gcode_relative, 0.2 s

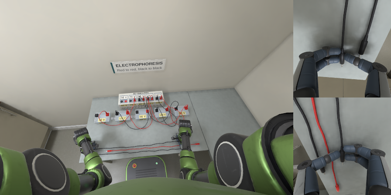R 271 -294 818, 2 0 -100, 100 -3 2, 7, tips 0 -12 126, 12 11 129, -12 12 129. L 273 412 818, 2 0 -100, -100 1 -2, 7, tips 0 13 127, 12 -11 130, -12 -12 130. Base. Camera 98 -7 1795, 55 -5 -83, -9 -100 0

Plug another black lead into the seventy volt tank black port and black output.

T1 G91 G1 X0.1 Y0.0 Z7.3 A-0.1 B-0.8 C0.5 S3.7
T2 G91 G1 X0.1 Y0.1 Z7.3 A0.0 B0.0 C0.0 S3.1
T2 M100 (index) 0.0 1.0 -0.7
